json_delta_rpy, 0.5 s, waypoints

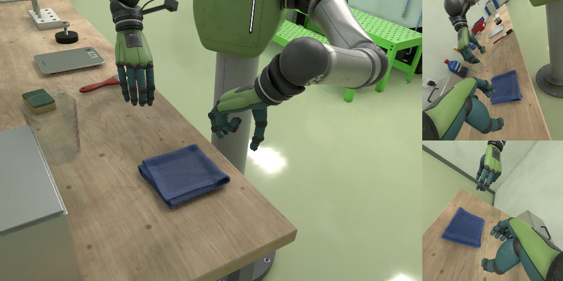R 537 -63 1087, 1 1 -100, 78 62 1, 56, tips 15 11 124, 21 83 126, 4 82 125, -12 83 121, -27 85 110. L 611 185 1083, 1 -1 -100, 25 97 0, 56, tips 15 -11 124, 24 -82 126, 7 -83 125, -10 -40 66, -21 -39 60. Camera 1219 337 1511, -77 -26 -58, -36 93 5

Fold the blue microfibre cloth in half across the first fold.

{"right": {"position": {"x": -1.9, "y": -1.5, "z": -2.0}, "rotation": {"roll": -0.7, "pitch": 0.2, "yaw": -0.5}, "thumb": {"thumb_x": 0.1, "thumb_y": -0.7, "thumb_z": 0.4}, "index": {"index_x": -0.5, "index_y": 0.7, "index_z": 0.0}, "middle": {"middle_x": 0.1, "middle_y": -0.5, "middle_z": -0.5}, "ring": {"ring_x": -0.5, "ring_y": -0.2, "ring_z": -0.2}, "little": {"little_x": 0.0, "little_y": 0.2, "little_z": 0.0}}, "left": {"position": {"x": 7.1, "y": 8.9, "z": -1.3}, "rotation": {"roll": 0.1, "pitch": 0.3, "yaw": 1.3}, "grip": 0.59, "thumb": {"thumb_x": 0.0, "thumb_y": -0.1, "thumb_z": 0.0}, "middle": {"middle_x": -0.7, "middle_y": -0.4, "middle_z": 0.0}, "ring": {"ring_x": 0.0, "ring_y": -0.3, "ring_z": -0.3}, "little": {"little_x": 0.2, "little_y": 0.1, "little_z": 0.1}}}
